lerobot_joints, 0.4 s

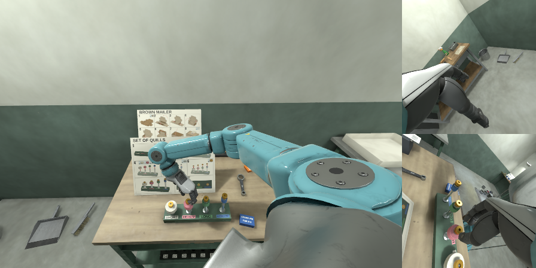R joints 63 38 -83 80 91 -104 -143, 367 -270 971, 0 0 -100, -100 -9 0, 29, tips 15 25 124, 24 68 125, 6 68 125. L joints 38 119 -38 135 71 -57 71, 330 461 1231, 1 0 -100, -87 -50 -1, 96, tips 15 12 123, 21 -106 124, 4 -106 125. Torso joints 470. Base. Head -46 36. Camera 86 -62 1542, 56 -58 -59, -72 -70 0
{"right_j1.pos": 62.7, "right_j2.pos": 38.4, "right_j3.pos": -83.2, "right_j4.pos": 79.6, "right_j5.pos": 91.4, "right_j6.pos": -104.5, "right_j7.pos": -142.8, "right_grip.pos": 30, "right_thumb_x.pos": 14.6, "right_thumb_y.pos": 24.8, "right_thumb_z.pos": 124.3, "right_index_x.pos": 23.6, "right_index_y.pos": 68.5, "right_index_z.pos": 125.3, "right_middle_x.pos": 6.2, "right_middle_y.pos": 68.5, "right_middle_z.pos": 125.2, "left_j1.pos": 37.9, "left_j2.pos": 119.2, "left_j3.pos": -38.3, "left_j4.pos": 135.5, "left_j5.pos": 71.1, "left_j6.pos": -56.7, "left_j7.pos": 70.7, "left_grip.pos": 100, "left_thumb_x.pos": 15.2, "left_thumb_y.pos": 12.0, "left_thumb_z.pos": 123.1, "left_index_x.pos": 21.2, "left_index_y.pos": -105.7, "left_index_z.pos": 124.2, "left_middle_x.pos": 4.1, "left_middle_y.pos": -106.2, "left_middle_z.pos": 125.3, "t1.pos": 470.0, "forward.pos": 0.0, "left.pos": 0.0, "turn_left.pos": 0.0, "pan.pos": -45.8, "tilt.pos": 36.4}

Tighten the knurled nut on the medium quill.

{"right_j1.pos": 63.1, "right_j2.pos": 37.5, "right_j3.pos": -85.8, "right_j4.pos": 79.9, "right_j5.pos": 89.5, "right_j6.pos": -104.1, "right_j7.pos": -146.7, "right_grip.pos": 29, "right_thumb_x.pos": 14.8, "right_thumb_y.pos": 24.8, "right_thumb_z.pos": 124.3, "right_index_x.pos": 23.6, "right_index_y.pos": 68.5, "right_index_z.pos": 125.3, "right_middle_x.pos": 6.2, "right_middle_y.pos": 68.4, "right_middle_z.pos": 125.3, "left_j1.pos": 37.9, "left_j2.pos": 119.2, "left_j3.pos": -38.3, "left_j4.pos": 135.5, "left_j5.pos": 71.1, "left_j6.pos": -56.7, "left_j7.pos": 70.7, "left_grip.pos": 100, "left_thumb_x.pos": 15.2, "left_thumb_y.pos": 12.0, "left_thumb_z.pos": 123.1, "left_index_x.pos": 21.2, "left_index_y.pos": -105.7, "left_index_z.pos": 124.2, "left_middle_x.pos": 4.1, "left_middle_y.pos": -106.2, "left_middle_z.pos": 125.3, "t1.pos": 469.8, "forward.pos": -0.1, "left.pos": -0.2, "turn_left.pos": 0.0, "pan.pos": -45.6, "tilt.pos": 36.4}
